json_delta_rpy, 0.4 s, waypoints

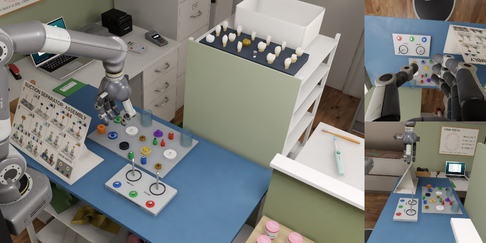R 458 -159 340, 0 0 -100, 14 99 0, 34, tips 0 -30 176, 30 27 178, 0 27 178, -30 27 178. Base. Camera -502 -843 1274, 71 31 -63, 44 -90 4

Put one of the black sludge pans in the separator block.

{"arm": {"position": {"x": 98.6, "y": 57.9, "z": -93.0}, "thumb": {"thumb_x": 0.0, "thumb_y": 0.0, "thumb_z": 0.1}, "index": {"index_x": 0.0, "index_y": 0.5, "index_z": -0.1}, "middle": {"middle_x": 0.0, "middle_y": 0.5, "middle_z": -0.1}, "ring": {"ring_x": 0.0, "ring_y": 0.5, "ring_z": -0.1}}, "base": {"forward": 0.1, "left": 0.0, "turn_left": 0.1}}
